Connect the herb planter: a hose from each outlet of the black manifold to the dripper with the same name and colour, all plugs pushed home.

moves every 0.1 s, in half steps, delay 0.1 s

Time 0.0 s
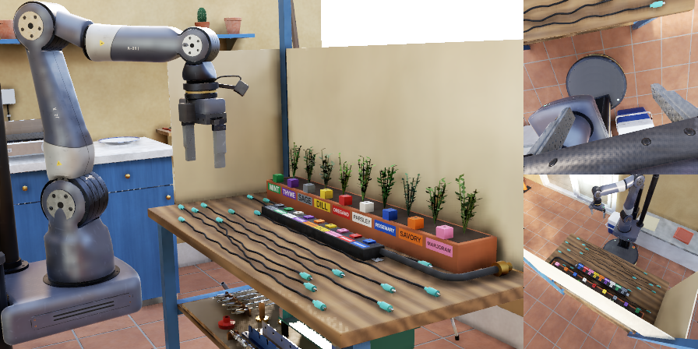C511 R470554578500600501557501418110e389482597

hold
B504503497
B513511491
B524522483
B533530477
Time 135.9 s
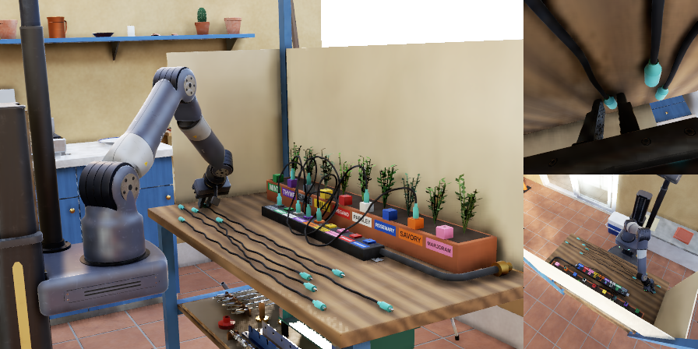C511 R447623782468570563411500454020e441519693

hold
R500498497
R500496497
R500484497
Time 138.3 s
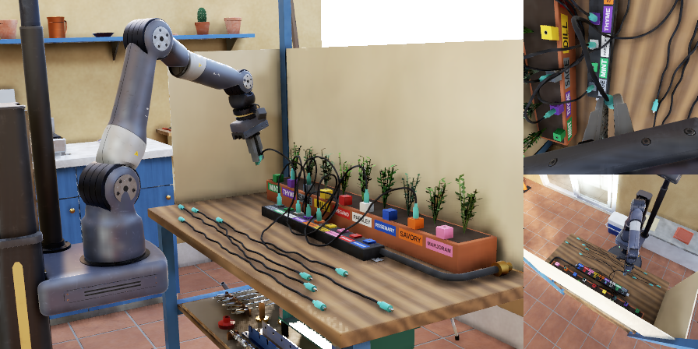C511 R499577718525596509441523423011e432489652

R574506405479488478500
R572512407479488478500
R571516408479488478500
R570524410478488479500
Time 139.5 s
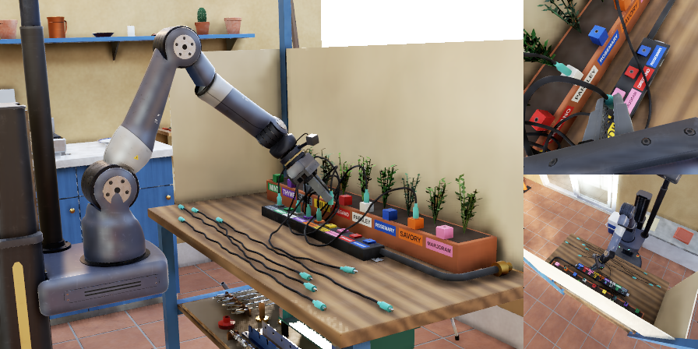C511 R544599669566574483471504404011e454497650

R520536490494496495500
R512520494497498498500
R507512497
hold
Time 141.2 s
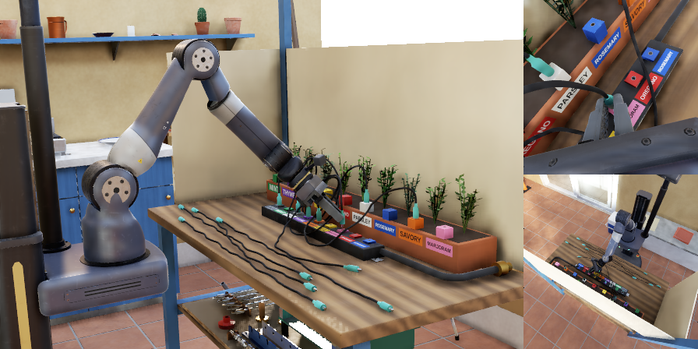C511 R548609667569570482473501404011e460503653

R498520499502500501500
R498524499502500504500
R497530498503500507500
R496534499501500508500
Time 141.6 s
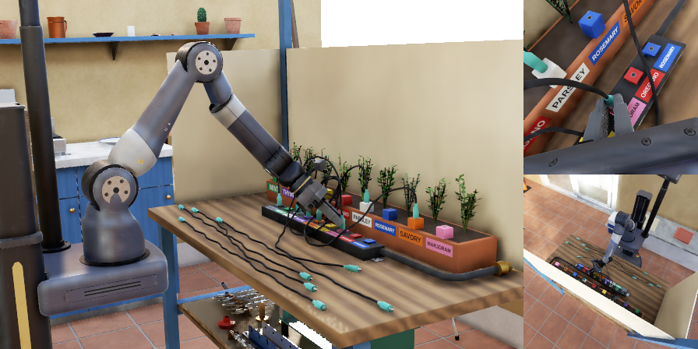C511 R549612667569570482473502404011e462504654

R496538499503500510500
R496540499503498510500
R494540498
R494536498
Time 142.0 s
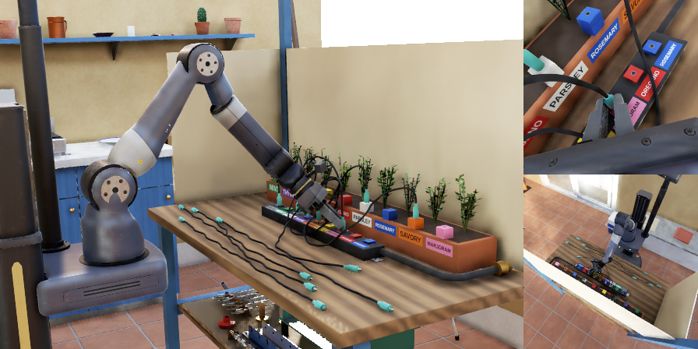C511 R549613667569570482474501404012e463505654

R494524498501500508500
R494512498499500504500
R494502498500500503500
R496496499500500500500
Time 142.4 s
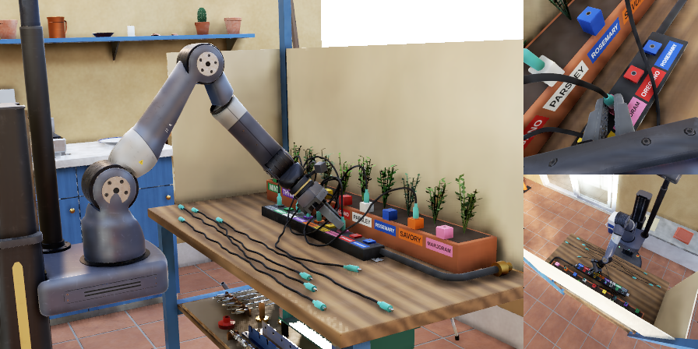C511 R549613667569570482474501403012e462505654

R496494499
hold
hold
R498498499
hold
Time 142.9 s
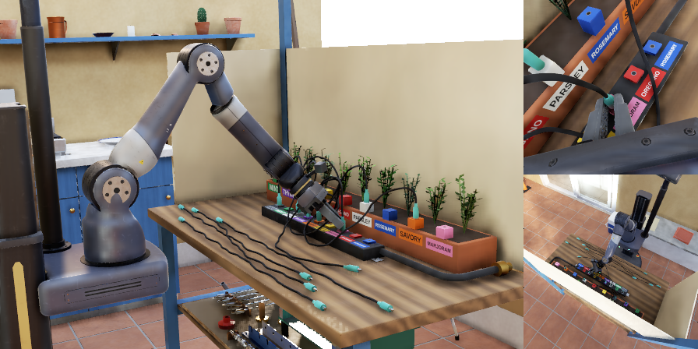C511 R549613667569570482474501403012e462505654

hold
hold
R498498499500500500510
R498498499500500500508
hold
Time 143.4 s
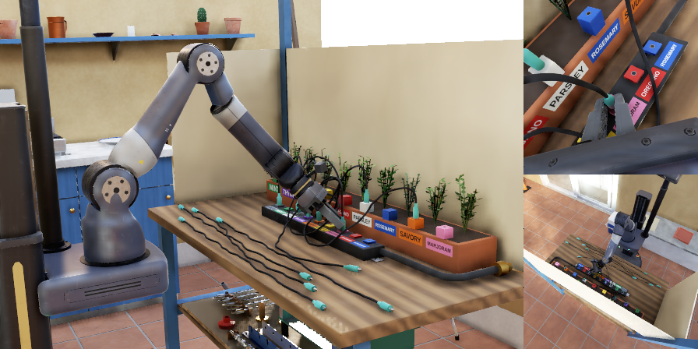C511 R549613667569570482474501403020e462505654

hold
R494494498
R484482501
R476472505499498502500
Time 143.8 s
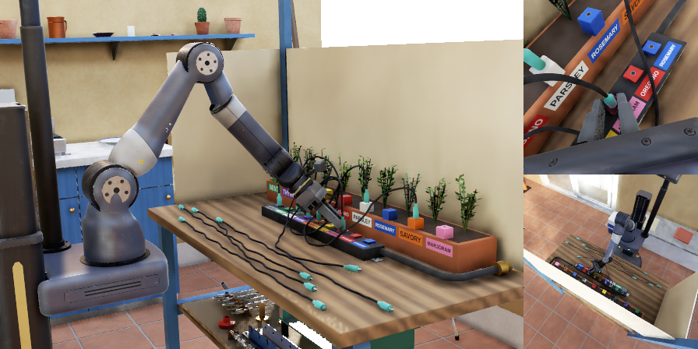C511 R547611667569570482474501403020e461503654

R471464506492492504500
R469462505485484507500
R469462505479478509500
R469462505476474510500
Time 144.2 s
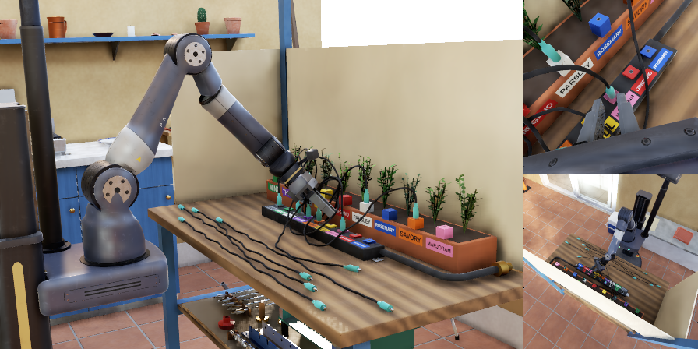C511 R541603669568571482485489402020e453497652

R472464504476474512500
R474464501476474512500
R476462500475474511500
R477460494475474511500
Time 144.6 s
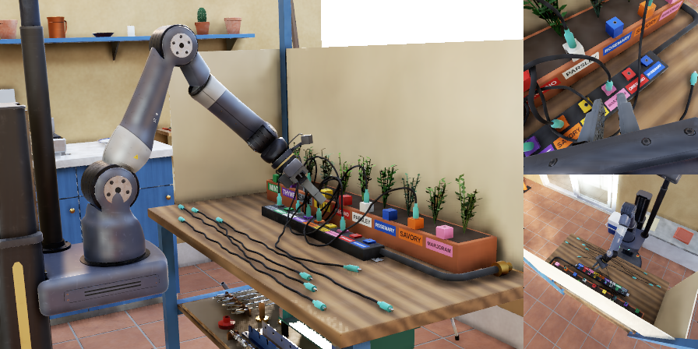C511 R535595670565574482506471404020e446492649

R481458489475474511500
R486460482475474511500
R489462477475474511500
R494462474476474512500
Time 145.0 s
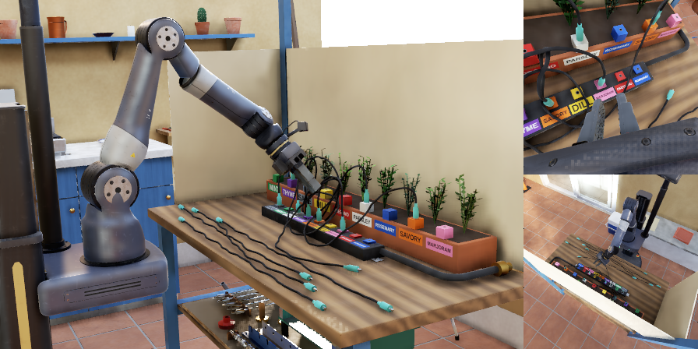C511 R532587666562576481528455415020e439489644

R496466468476474512500
R499470464475474511500
R499474460475474511500
R501478458475474511500
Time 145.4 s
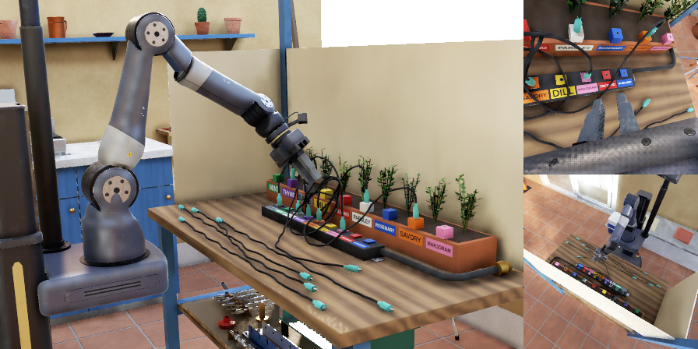C511 R531580659560577479548444432020e434486640

R502484457475474511500
R501488454475472511500
R501494454475474511500
R501498454475474511500
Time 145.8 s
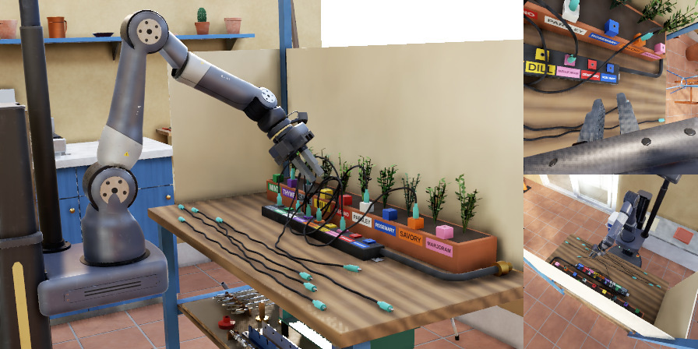C511 R532577649558578476565438455020e433485636

R501504454475474511500
R500508456475474511500
R500512456475474511500
R500516456476474512500
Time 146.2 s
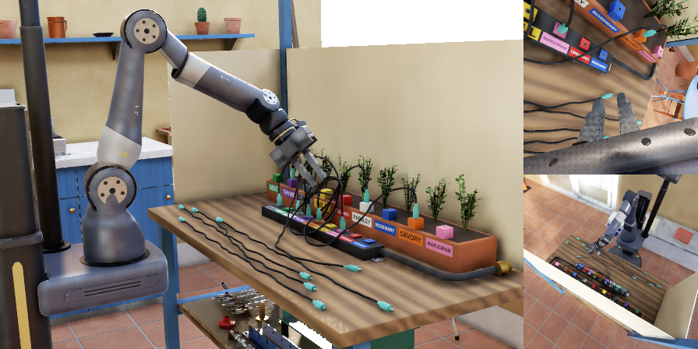C511 R532579640556578472577439482020e433485634

R501518458476474512500
R501522461475474511500
R501526464475474511500
R502528467475474511500
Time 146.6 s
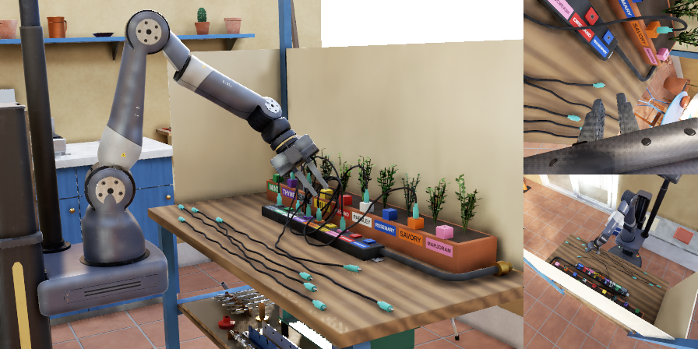C511 R533584631555578469583445510020e436486633

R503530468476474510500
R504534471477474511500
R504538474475474511500
R505536476475474511500
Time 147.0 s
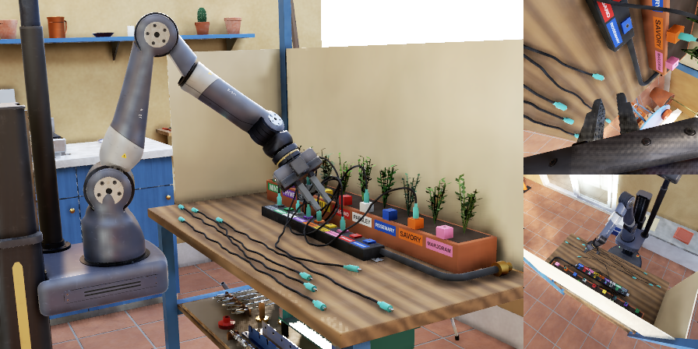C511 R534592625555576466583456536020e442488633

R506538477476474512500
R508538481477474511500
R508540481475474511500
R509540484475474511500
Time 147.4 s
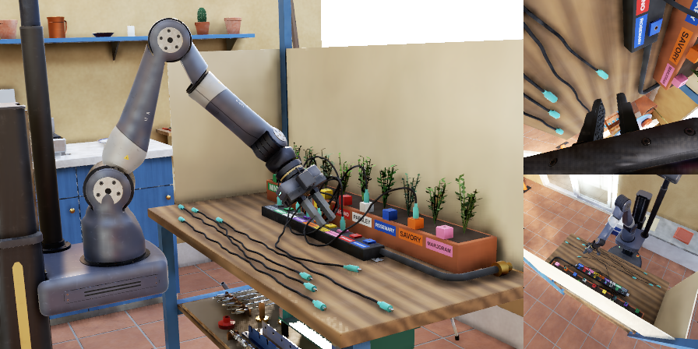C511 R536601620556574463576473559020e450492633

R511540485476474510500
R511540485477476511500
R509538487477476511500
R510532490480478508500
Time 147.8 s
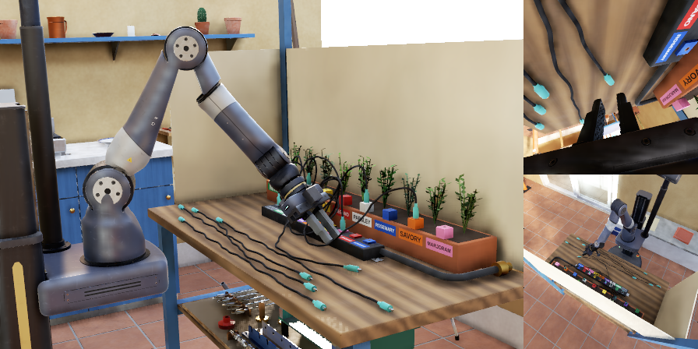C511 R538610617557572460564491576020e458497634

R507526493485484507500
R505522494491490506500
R504516495
R504510495498498499500
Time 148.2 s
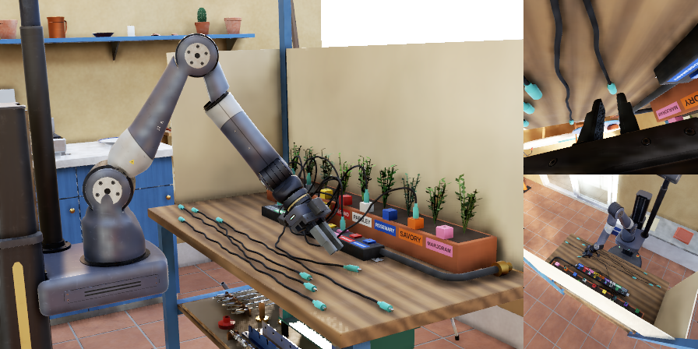C511 R540615616558571460558499582020e463500634

hold
hold
hold
R513512492500502500500
R527526483500506500500
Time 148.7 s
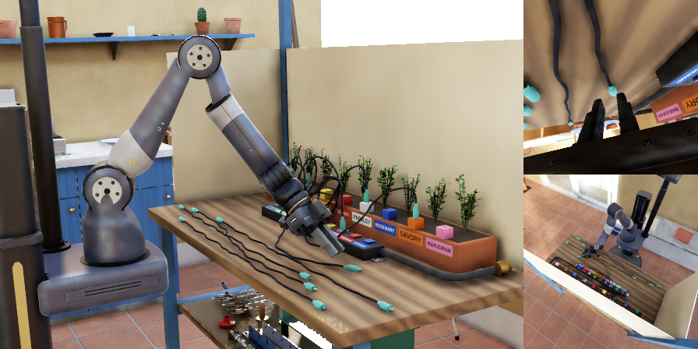C511 R541615615558571460557499582020e465502633

R532530479
R526526482500502500500
R515520486
R509514491
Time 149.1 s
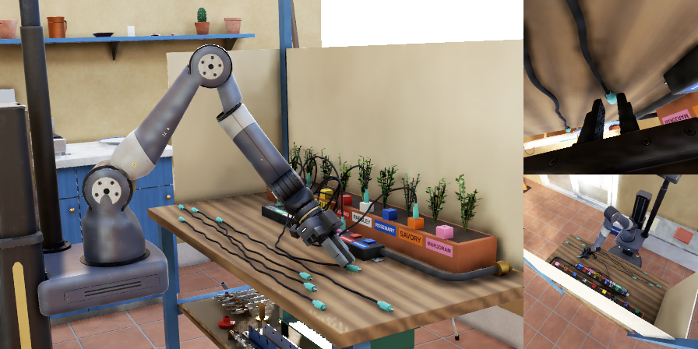C511 R547622611557571458560500580020e472507632

R505506496
hold
R500502500500500500480
hold
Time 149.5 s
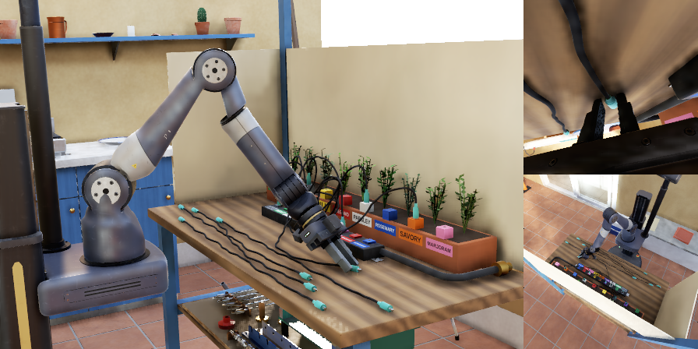C511 R548623611557571458560500580019e473508632

hold
R500502500
R500500500
R500490500
R500474500503502500500
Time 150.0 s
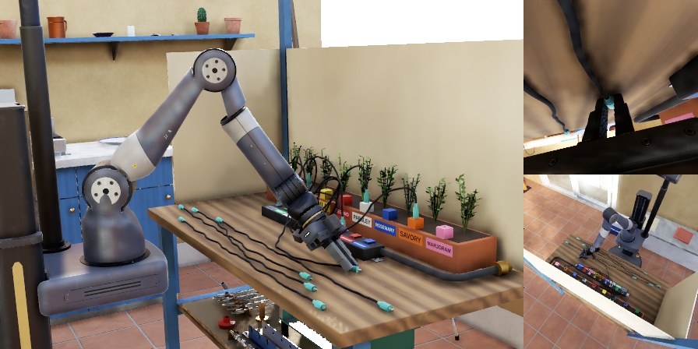C511 R548623611557571458560500580012e472508632

R498462499510508500500
R498456499517514497500
R498454499521518498500
R498454499523520499500
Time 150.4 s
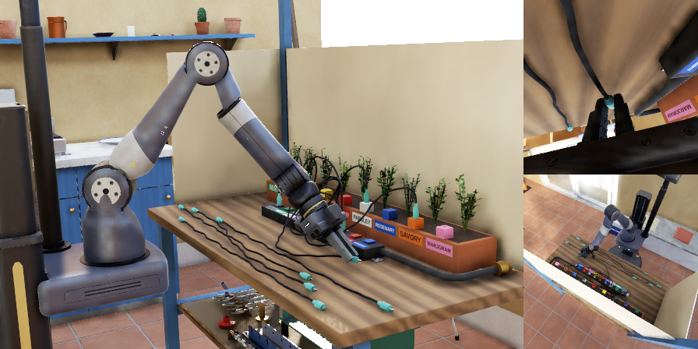C511 R548615611554574460566492575012e466502630

R501454498524520498500
R501454498524520498500
R503450500524522498500
R506448499527524497500
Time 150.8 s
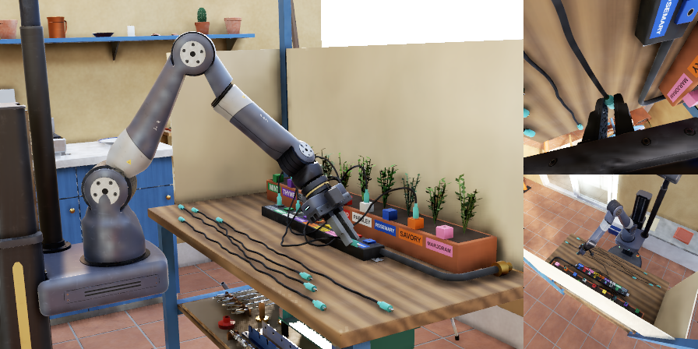C511 R548605611550580466576479561012e459497628

R510448500528524498500
R513448499528524498500
R516450499530524497500
R518448499530524497500
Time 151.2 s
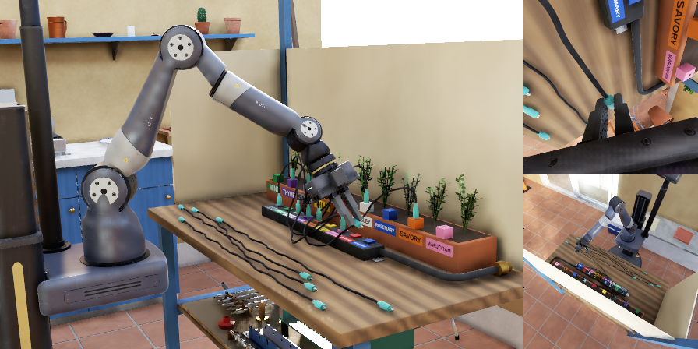C511 R551594611545585475585467541012e455494626

R521450498530524497500
R524454498527522497500
R527454497527524497500
R530456497528524498500
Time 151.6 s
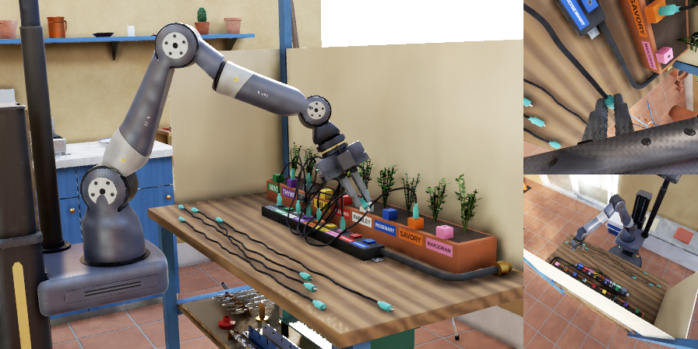C511 R556583611544589486589459517012e454494623

R533458499530524497500
R534460497530524497500
R540462497528524496500
R542468496527524497500
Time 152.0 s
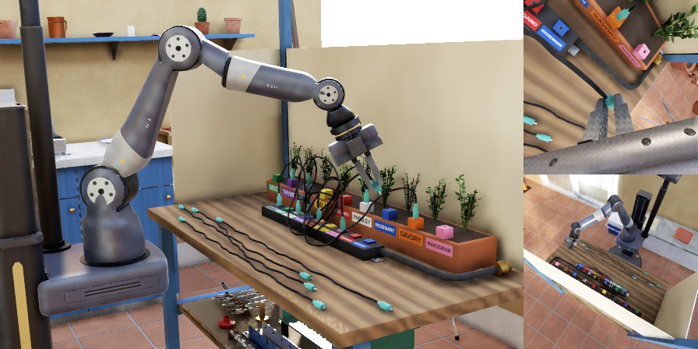C511 R564574610544590498589456491012e458497620

R544472497528524498500
R547476497530524497500
R550484496528524496500
R550494496528524496500
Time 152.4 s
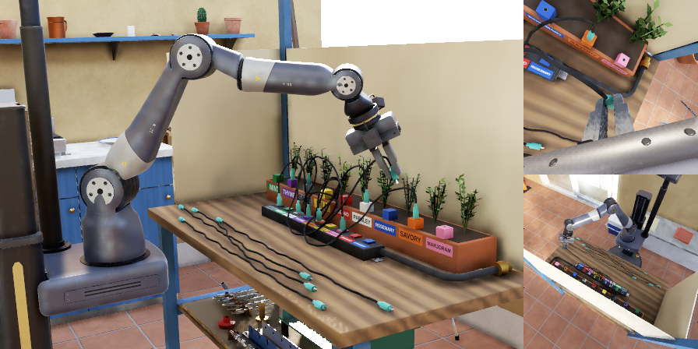C511 R574568610546589509585460465012e466503617

R550506499528524496500
R548516498530524497500
R543526502528522496500
R539534504528524496500
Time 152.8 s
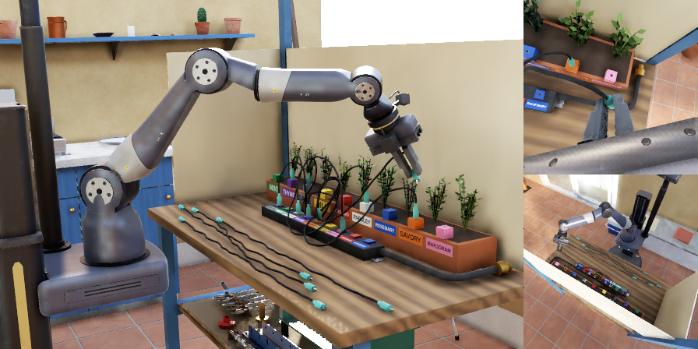C511 R586571609550585519575469442012e474511614

R534536507527524497500
R530538507528522498500
R529542508530524497500
R527544510528524496500
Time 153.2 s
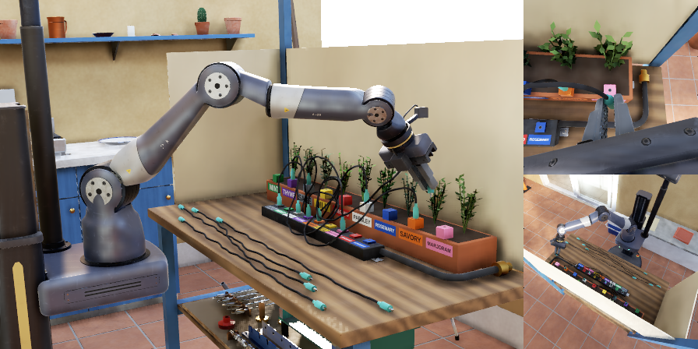C511 R593579611555579527563482424012e480518612

R522540511525522496500
R520536510524520498500
R517528507518516499500
R513524507511510498500
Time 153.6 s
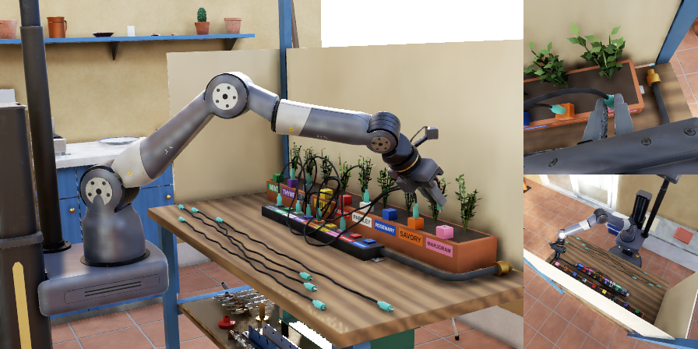C511 R599588613561573532549496413012e483523611

R508516506507506497500
R504510505
R500504503
R499498502500500500500
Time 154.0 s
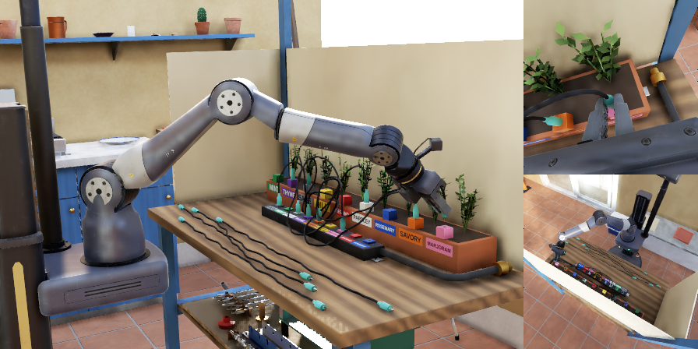C511 R601592614563571532546500411012e485525611

hold
hold
hold
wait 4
R497506500501500498500
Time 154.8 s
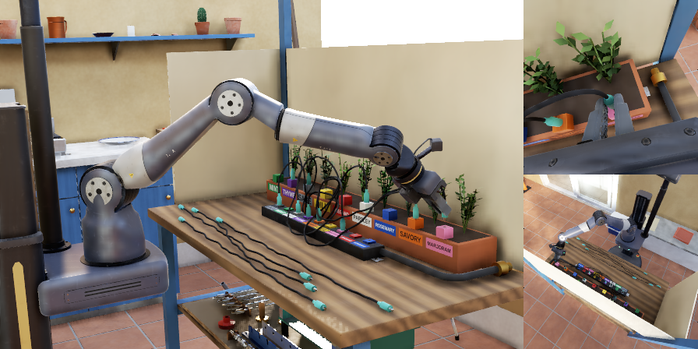C511 R601592614563571532546500411012e485525611

R497514500501500496500
R497518500
R497516500500498500500
R497518500
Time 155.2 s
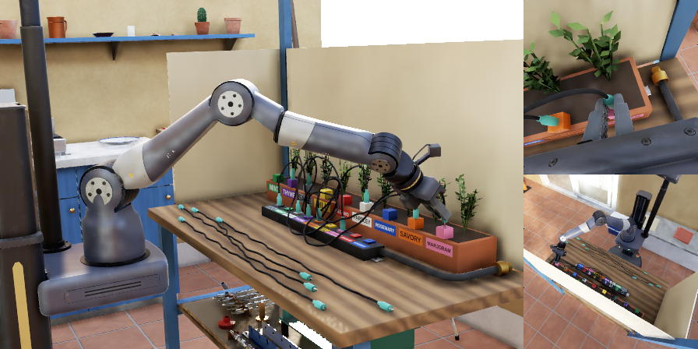C511 R601596615564570533546499411012e485526611

R497522498498500503500
R496532499497500508500
R496540499496500509500
R496550499
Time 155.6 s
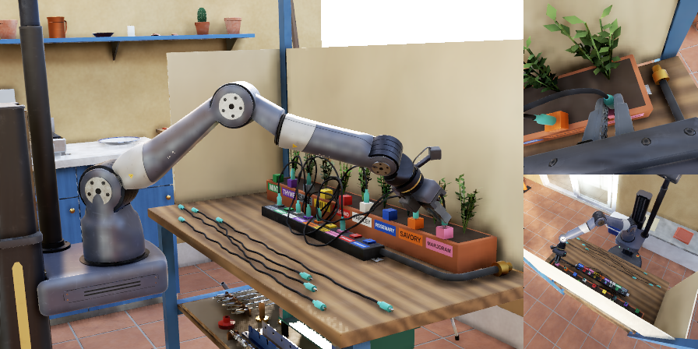C511 R601597615564570532546499411012e486527611

R496560499497500510500
R496560499
R496548499
R496530499497500508500
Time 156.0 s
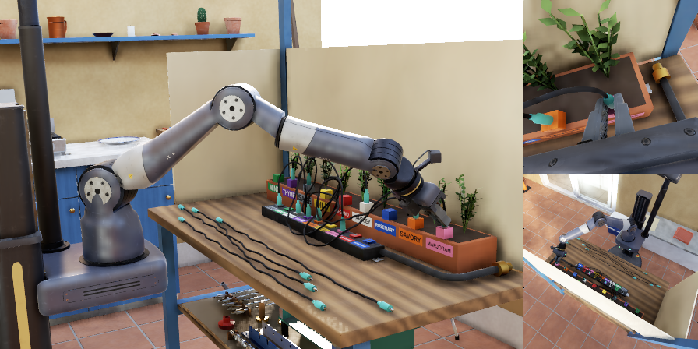C511 R601598615564570533546499411012e486528611

R497514500499500504500
R497504500
R497498500499500502500
R497496500500500500500
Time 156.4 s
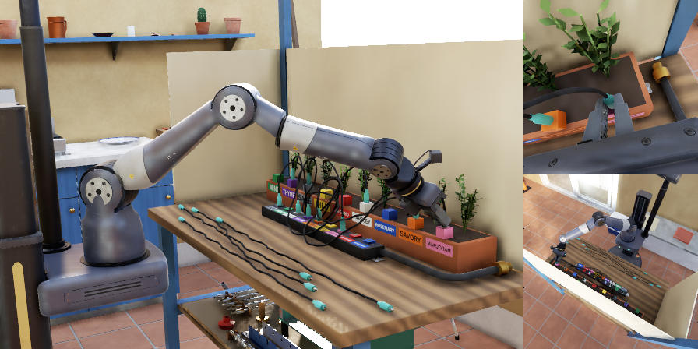C511 R601598615563570533546499411012e486527611

hold
hold
R497496500500500500510
R497496500500500500508
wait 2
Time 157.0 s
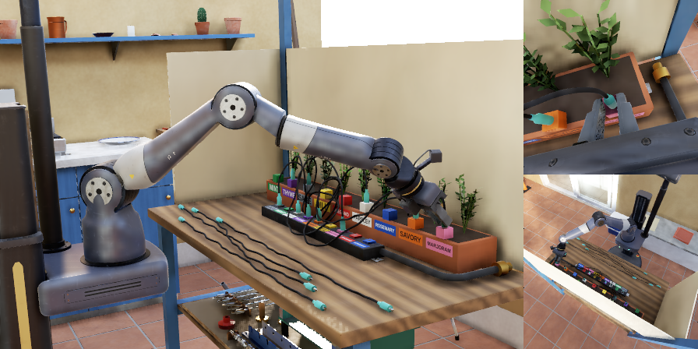C511 R601598615563570533546499411022e486527611

R492492497
R486482492
R477470488497498500500
R467460484489492502500
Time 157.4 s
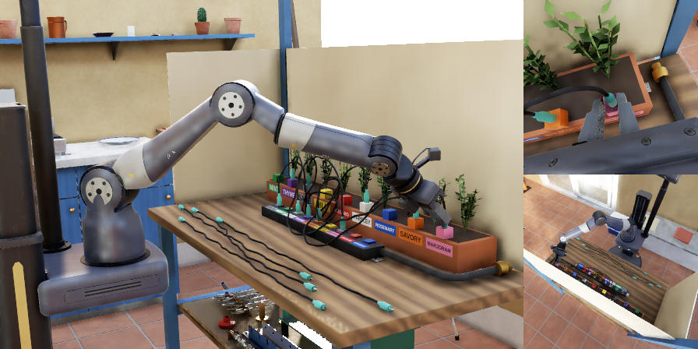C511 R599596614563570533547499412020e484524610

R461450482481486506500
R460450481476482510500
R462450480471480509500
R461452479471478509500
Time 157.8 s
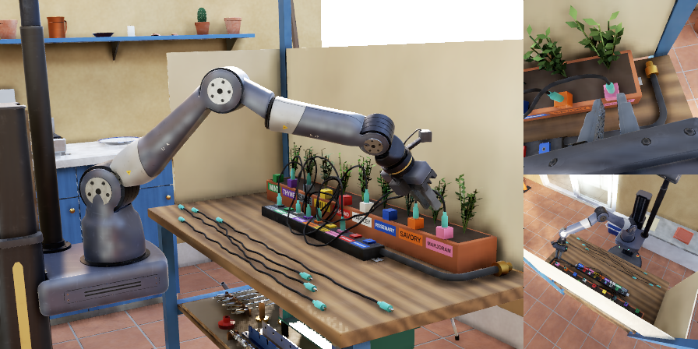C511 R591586609556578528556489418020e478516611

R459452478470478510500
R462452475470480510500
R461454472471480509500
R460460466471478509500
